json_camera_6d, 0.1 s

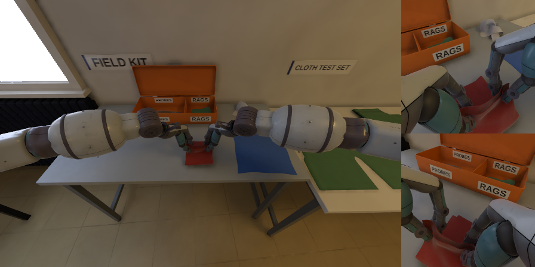R 36 67 699, -37 81 46, -23 -56 80, 0, tips 22 50 151, 29 69 154, 6 70 154. L -58 74 697, 37 81 46, -21 55 -81, 0, tips 22 -51 152, 31 -68 153, 6 -65 152. Base. Head 0 45. Camera 1448, 0 -71 -71
{"right": {"position": [0.036, 0.067, 0.699], "rotation": [-0.902, -0.189, -0.388, -0.226, -0.561, 0.797], "gripper": 0.000, "thumb": [0.022, 0.050, 0.151], "index": [0.029, 0.069, 0.154], "middle": [0.006, 0.070, 0.154]}, "left": {"position": [-0.058, 0.074, 0.697], "rotation": [0.908, -0.200, -0.368, -0.205, 0.555, -0.806], "gripper": 0.000, "thumb": [0.022, -0.051, 0.152], "index": [0.031, -0.068, 0.153], "middle": [0.006, -0.065, 0.152]}, "base": [0.000, 0.000, 0.000], "head": [0.001, 0.786]}

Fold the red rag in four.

{"right": {"position": [0.037, 0.058, 0.712], "rotation": [-0.905, -0.220, -0.363, -0.224, -0.480, 0.848], "gripper": 0.000, "thumb": [0.024, 0.068, 0.144], "index": [0.029, 0.057, 0.149], "middle": [0.006, 0.064, 0.151]}, "left": {"position": [-0.058, 0.065, 0.710], "rotation": [0.908, -0.234, -0.348, -0.205, 0.475, -0.856], "gripper": 0.000, "thumb": [0.024, -0.068, 0.145], "index": [0.030, -0.056, 0.148], "middle": [0.006, -0.063, 0.151]}, "base": [0.000, 0.000, 0.000], "head": [0.001, 0.786]}
